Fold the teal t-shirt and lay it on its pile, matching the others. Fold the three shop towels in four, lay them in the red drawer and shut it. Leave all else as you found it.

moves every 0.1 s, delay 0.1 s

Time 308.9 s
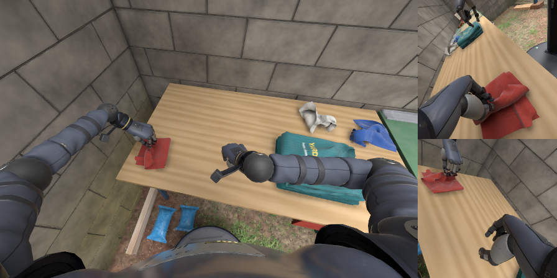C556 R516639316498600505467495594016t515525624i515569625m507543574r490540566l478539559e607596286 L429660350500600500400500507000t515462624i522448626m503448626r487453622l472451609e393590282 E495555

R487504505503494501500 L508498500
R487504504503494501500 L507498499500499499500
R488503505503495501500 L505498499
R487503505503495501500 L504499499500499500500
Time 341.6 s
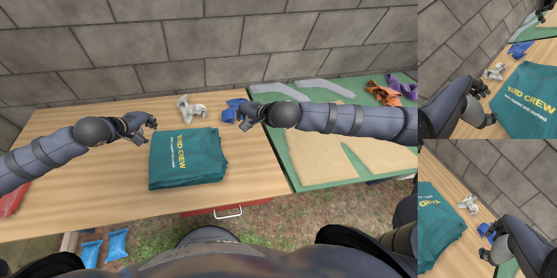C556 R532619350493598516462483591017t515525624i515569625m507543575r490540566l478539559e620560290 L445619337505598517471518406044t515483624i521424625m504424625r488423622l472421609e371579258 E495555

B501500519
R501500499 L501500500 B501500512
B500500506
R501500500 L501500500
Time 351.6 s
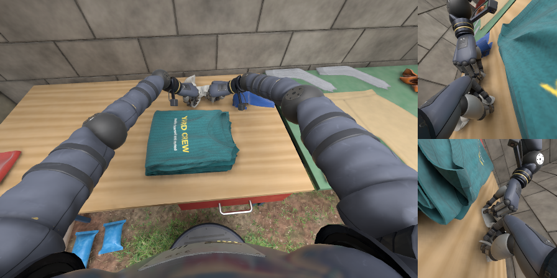C555 R505639407479586546402480494000t514536624i516557626m506543574r490540566l479539559e557568321 L479639398499598522406507465000t514464625i516445626m506456574r490460566l478461560e437578308 E495555

Ri501494500 L503501501t501494500i501505499
Rt501505500i501494499 Lt501493499i501506498
Rt501506500i501493498 Lt501492499i501506498
R500501501t501507499i501495498 L501502500t501493498
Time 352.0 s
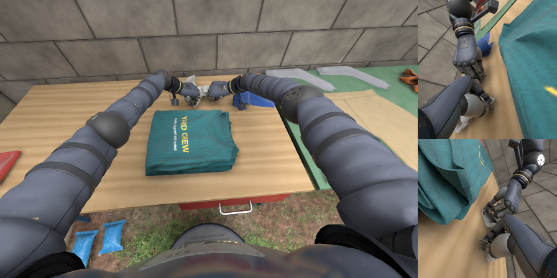C555 R504639407479586546402479494000t514538625i516553626m506543574r490540566l479539559e557568321 L480639399499598522406507465000t514461626i517446626m506456574r490460566l478461560e439578308 E495555

Rt502517493i503482493m500500498r500501498l500500499 Lt503481492i503519492m500500498r500500498l501500498
Rt504528487i506470486m500500497r500500497l500500497 Lt505470485i506530485m500500497r500500497
Rt505533482i506465480m500500497r500500497 Lt505465482i506535481m500500497l501500497
Rt505528487i504472485m500500497r500500497l501500497 Li506533482m500500497r500500497
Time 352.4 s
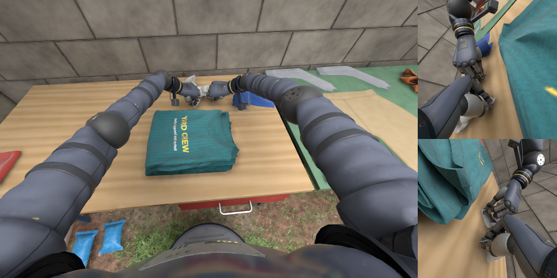C555 R504639407479586546402479494000t514541625i518551626m506543572r490540564l479539558e556569321 L480639399499598522406507465000t514459625i517448626m506456572r490460564l479461558e439578308 E495555

Rt506520492i503481491m500500497r500500497 Lm500500497r500500497l501500497
Rt507516495i502486494m500500497r500500497l501501498 Lm500500497r500500497
Rm500500497r500500497l500500498 Lm500500497r500500497l500500498
Rm500500497l500500498 Lm500500497r500499497l500500498
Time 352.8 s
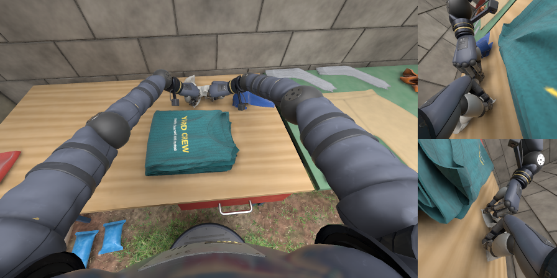C556 R504639407479586546402479494000t509542624i518547624m506544568r490540560l479540554e556569321 L480640399499598522406507465000t513458624i517450625m506456568r490460561l479461555e439578308 E495555

Rm500500497r500501497l500500498 Lm500500497l500499498
R500499500m500500497l500501498 L499499500m500500497r500499498l500499498
R501497500499501500500 L499497500500499499500r500499498
R503493499498502500500m500501498r500501499l500501499 L498493499t506469484i506530483m500499498l500499499
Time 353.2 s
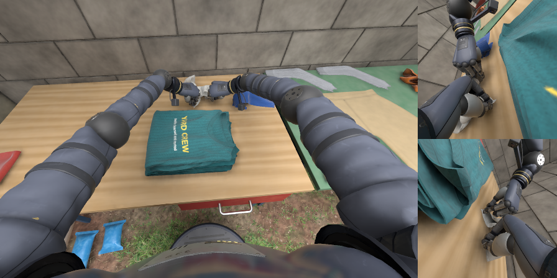C556 R504639407479587545402479494000t509542624i518547624m506544564r490541557l479540552e556569321 L480639399499598522407507465000t513458624i517450625m506456564r490459558l479460552e438578308 E495555

R505489498498502501500l500501499e517489501 L497489499500499499500t505476490i504522489r500499498l500499499
R506487498498502501500m500501499r500502499e519490500 L496487499500498498500t504484494i503515494l500499499
R506486498498503501500e518487500 L497487498500498498500r499499499l500499499
R505486498498503501500e515485500 L497487498500498498500r499499500
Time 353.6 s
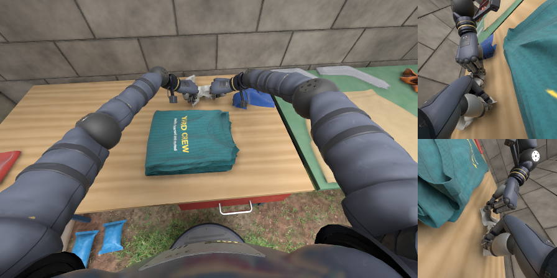C556 R507634406480588543402478498000t509542624i518547624m506545563r490542556l478542551e562564321 L479635398501598522408509463000t513459625i517450625m506455563r490458556l478459551e433578307 E495555

R505487497497502501500r499501500e512488500 L497486498500498498500t504482494
R506487498497502501500e510487499 L496486498500498498500
R506487498498503501500e511487500 L496487499499498498500
R505488498498503501500e512490498 L497488499499498498500i503516493
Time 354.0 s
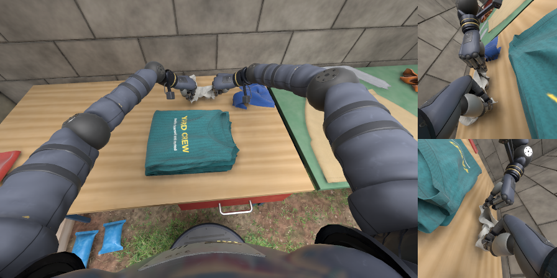C556 R509628405480589541403477503000t509542624i518547624m506545563r490543556l478542551e568558321 L477629397503598522409512460000t513459625i517450625m506455563r490457556l478458551e427577306 E495555

R506489498498502501500 L497488499500498498500
R504491498498502501500 L498490498
R503493499 L498493499500499499500
R501495499499501500500 L499496500
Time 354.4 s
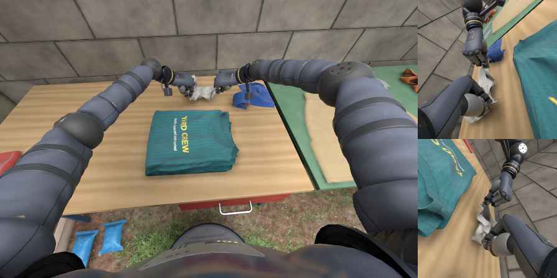C556 R511625404480590539403476507000t509542624i518547624m506545563r490543556l478542551e572554321 L476624397505598522410513458000t513458625i517449625m506455563r490457556l478458551e423576306 E495555

L499498500
hold
hold
R500500500
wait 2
L500500499
hold
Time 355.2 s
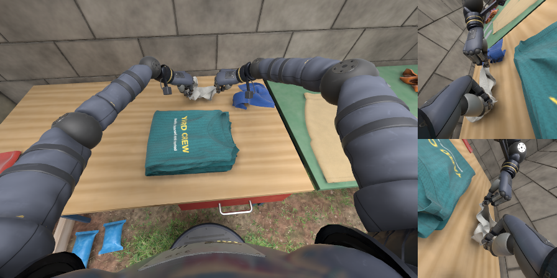C556 R512624404481590539403476508000t509542624i518547624m506545563r490543556l478542551e573553321 L476624397505598522410514458000t513458625i517449625m506455563r490457556l478458551e422576306 E495555

hold
L499500500
hold
R501499500 L499499500500499500500
R502494499499501500500 L498495500500497499500
R504488499498502501500 L496489499500495498500
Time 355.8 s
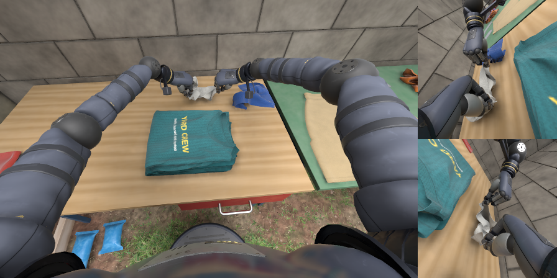C556 R512624404481590539403476508000t509542624i518547624m506545563r490543556l478542551e573553321 L476623397505598521411514457000t513458625i517449625m506455563r490457556l478458551e422576305 E495555

R507481499496502502500 L493481498500492497500
R509477499495503503500 L491476498500489496500
R508474498495503503500e512487496 L490475498499488496500
R508475497495503503500e512489497 L490476498499489496500
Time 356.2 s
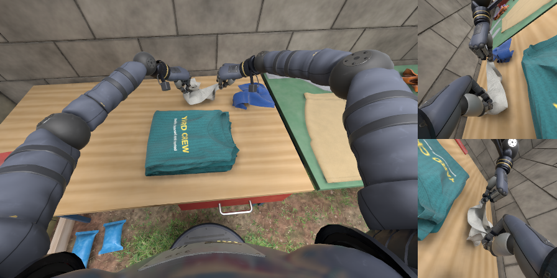C556 R514616404480592535404474513000t509542624i518547624m506545563r490543556l478542551e576548320 L473616396506597522417518447000t513458625i517449625m506455563r490457556l478458551e415575304 E495555

R509474499495503503500 L490475498500489496500
R507475498494503503500 L490475498500488496500
R506475498494504503500e509488496 L490475497499488495500e483488495
R506475497495504503500e511490495 L490474497499489495500
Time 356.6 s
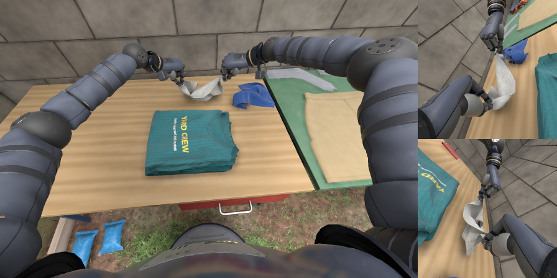C556 R518605403477593528406471519000t509542624i518547624m506545563r490543556l478542551e580542318 L468605396508597523429522433000t513458625i517449625m506455563r490457556l478458551e407571301 E495555

R506474497496503503500e508486495 L491475497500490496500
R506474497496503503500 L492475496501490497500
R505475496496503503500 L491475495502491497500
R505475495496503503500 L490475495503492497500
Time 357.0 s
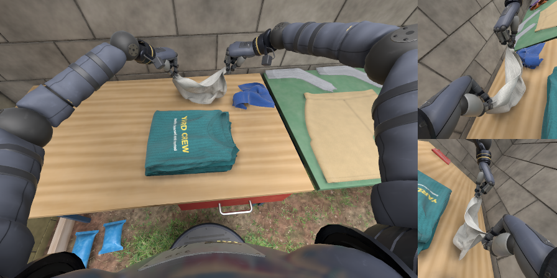C556 R520594401474594523409468526000t509542624i518547624m506545563r490543556l478542551e583536316 L464594394511596524442526423000t513458625i517449625m506455563r490457556l478458551e401566299 E495555

R505475495497503503500e511492494 L491475495502492497500
R504475495497503503500 L492475495502491496500
R505475495496503503500 L492475495502491496500
R504475495496502503500 L491475494502492497500
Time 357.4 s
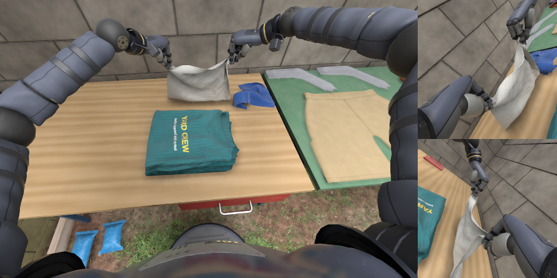C556 R522583399471594519412466532000t509542624i518547624m506545563r490543556l478542551e588531313 L461583392512595530454532417000t513459625i517449625m506455563r490457556l478458551e396563296 E495555

R503478495497502503500 L492478494502493498500
R502481495498503503500 L494482495502493498500
R502486496498502502500 L496486496501495498500
R501490498498501501500 L497490497501497499500
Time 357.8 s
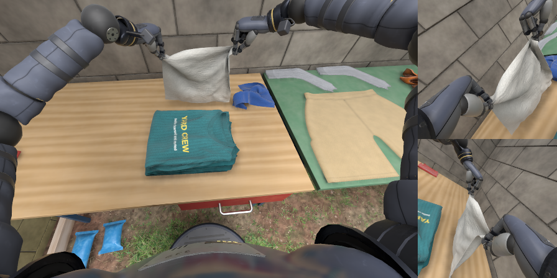C556 R523573397467593516415463537000t509542624i518547624m506545563r490543556l478542551e590526311 L457573390512593534466536413000t513459625i517449625m506455563r490457556l478458551e393560294 E495555

L498495499
R500499500 L499499500500499500500
hold
hold
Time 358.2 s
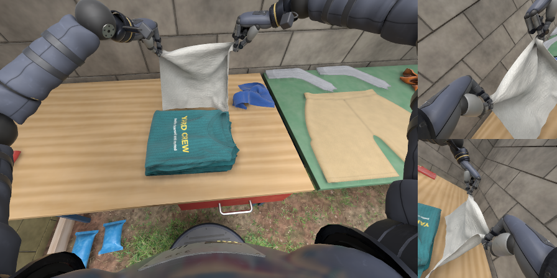C556 R524570396466593515415463539000t509542624i518547624m506545563r490543556l478542551e591524310 L456570389512593535469537413000t514459625i517449625m506455563r490457556l478458551e392560294 E495555

hold
R500497499e501497499 L500497499e498494499
R500491499e501491499 L499492500e498489499
R500484500e501484500 L499484500e499484499
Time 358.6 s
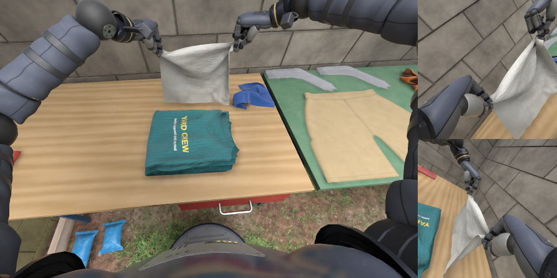C556 R524570396466593515415463539000t509542624i518547624m506545563r490543556l478542551e591524310 L456570389512593535469537413000t514459625i517449625m506455563r490457556l478458551e392559294 E495555

R500478500e500479500 L500478499e500480500
R500474499e500476499 L500474499e500476500
R500474499e500476499 L500474499e500477500
R500475500e500477499 L500475500e500478500
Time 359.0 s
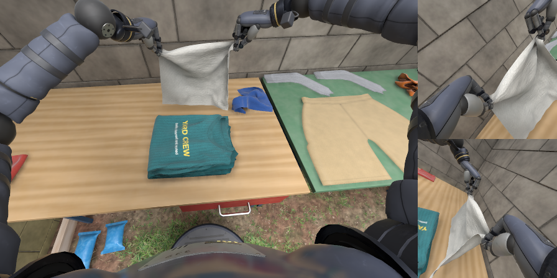C556 R524569396466593515415463539000t509542624i518547624m506545563r490543556l478542551e591524310 L456570389512593535469537413000t514459625i517449625m506455563r490457556l478458551e392559294 E495555

R500478500e500478500 L500479500e500478500
R500479500e500479500 L500479500e499478499
R500479500e500479500 L500478500e499479500
R500479500e500479500 L500479500e500480500
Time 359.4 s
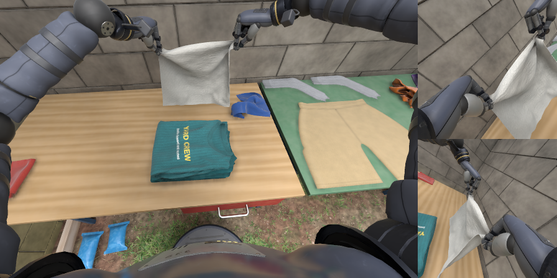C556 R524569396466593515415463539000t509542624i518547624m506545563r490543556l478542551e591524310 L456569389512593535469537413000t514459625i517449625m506455563r490457556l478458551e392558294 E495555

R500479500e501479500 L500480500e499480499
R500480500e501479500 L500480500e499479499
R500484500e501480500 L500484500e499481499
R500491499e501488500 L500491499e499488499
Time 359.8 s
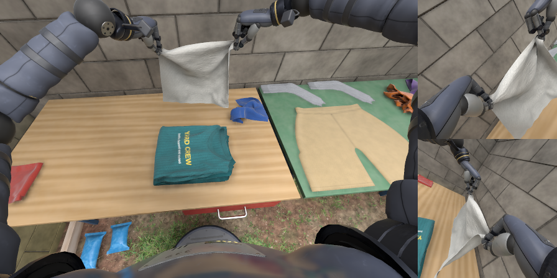C556 R524569396467593515415463538000t509542624i518547624m506545563r490543556l478542551e591524310 L456569389512593535469537413000t514459625i517449625m506455563r490457556l478458551e392559294 E495555

Re501496499
hold
hold
hold
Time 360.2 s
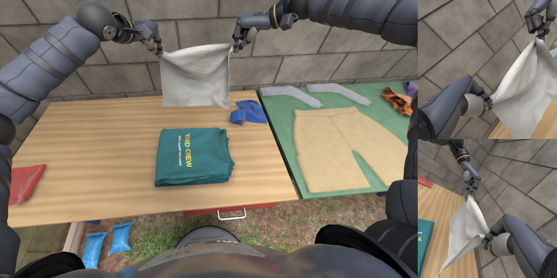C556 R524571396466593515415463539000t509542624i518547624m506545563r490543556l478542551e591525310 L456571389512593535469537413000t514459625i517449625m506455563r490457556l478458551e391559294 E495555

hold
hold
hold
hold
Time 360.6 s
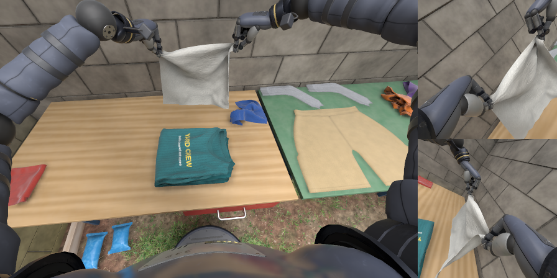C556 R524571396466593515415463539000t509542624i518547624m506545563r490543556l478542551e591525310 L456571389512593535469537413000t514459625i517449625m506455563r490457556l478458551e391559294 E495555

hold
hold
hold
hold
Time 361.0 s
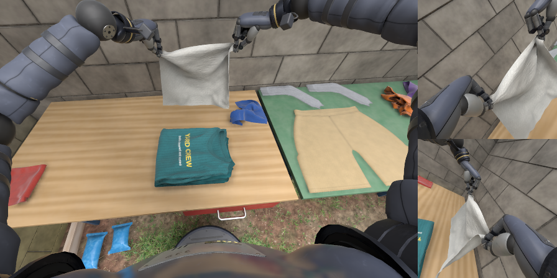C556 R524571396466593515415463539000t509542624i518547624m506545563r490543556l478542551e591524310 L456571389512593535469537413000t514459625i517449625m506455563r490457556l478458551e391559294 E495555

hold
R500500495500498501500 L499500495500503499500
R500500489500496501500 L499500489501507499500
R501499482500495501500 L498499482501510499500
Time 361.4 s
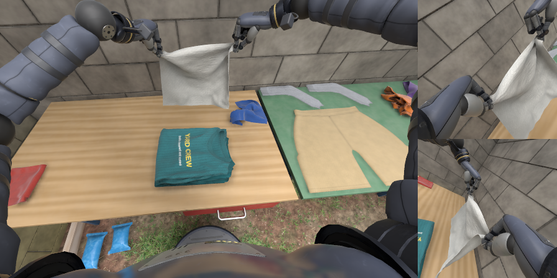C556 R524571395466593515415463537000t509542624i518547624m506545563r490543556l478542551e591525310 L456571388513593535467537413000t514459625i517449625m506455563r490457556l478458551e391559293 E495555

R500499476501493501500 L498499476500513500500
R500499474501492501500 L498499474500514500500t503480493i503518492
R501499475500492501500 L499499475501514499500
R501500476499491500500 L499500476501514499500t504477491i504521490
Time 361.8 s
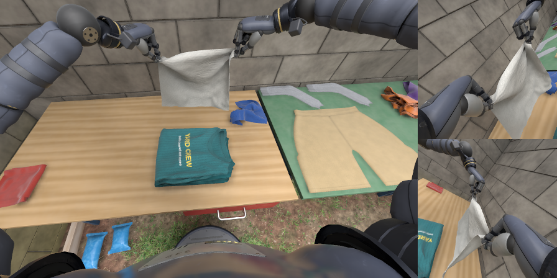C556 R524571386463592512412461529000t509542624i518546624m506545563r490543556l478542551e597524306 L456571379520592533453538421000t513459625i517449625m506455563r490457556l478458551e385561287 E495555

R500501476500491500500 L498501476500514499500t503480493i502518492
R500500476500492501500 L497500476500515499500t504477491i503522490
R500500475500492501500 L498500475500515499500t504479492i503520491
R500500475500491501500 L499500475500514500500t504477491i503521490
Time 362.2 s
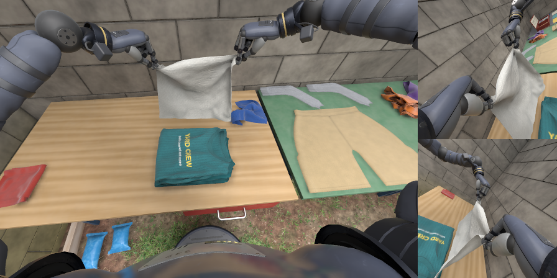C556 R524571375461592507410461517000t509542624i518546624m506545563r490543556l478542551e603525303 L455571368528592529437540433000t513458625i518449626m506455563r490457556l478458551e379563280 E495555

R501500475500491501500 L499500476500514500500t504482493i502516493
R501500476499492501500 L499500476500515499500e493501490
R500500476499492501500 L498500476500514499500t505479492i504520492e494503490
R500500475500492501500 L498500476500514499500t505475490i504522489e495504491
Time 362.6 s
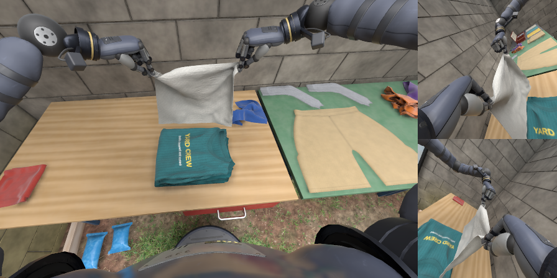C556 R524571364460591502409460505000t508542624i518546624m506545563r490543556l478542551e607525299 L455571357534591523424541449000t512458625i517450625m506455563r490457556l478458551e376564276 E495555

R500500475500492501500 L498501476500515499500t505482493i503516493
R500500476500491501500 L499501476500515500500t505477492i503519491
R500500477500491501500 L499500477500514500500t506474490i504522489
R501500479500493501500e505498494 L499500479500512500500t505475491i503521490
